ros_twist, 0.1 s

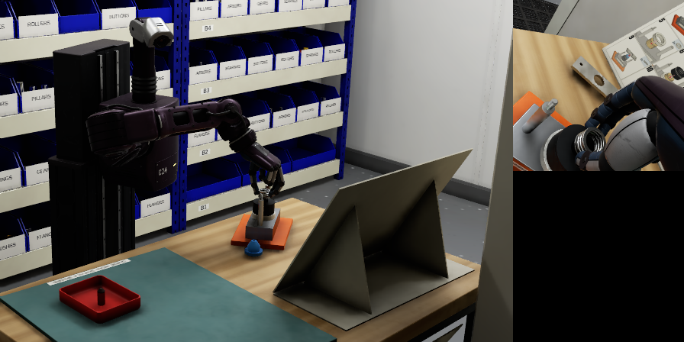R 476 -178 108, 0 0 -100, 97 25 0, 20, tips 13 20 105, 20 52 105, 5 53 105, -8 36 47, -18 35 43. Base. Camera 1176 -1876 759, -37 87 -31, 91 40 4

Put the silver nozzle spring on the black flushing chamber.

twist: {linear: {x: 0.004, y: 0.003, z: -0.017}, angular: {x: 0.00, y: 0.00, z: 0.00}}
gripper: {position: 0.005}
thumb: {thumb_x: 0.000, thumb_y: 0.000, thumb_z: 0.000}
index: {index_x: 0.000, index_y: 0.000, index_z: 0.000}
middle: {middle_x: 0.000, middle_y: 0.000, middle_z: 0.000}
ring: {ring_x: 0.000, ring_y: 0.000, ring_z: 0.000}
little: {little_x: 0.000, little_y: 0.000, little_z: 0.000}
cmd_vel: {linear: {x: 0.000, y: 0.000}, angular: {z: 0.00}}
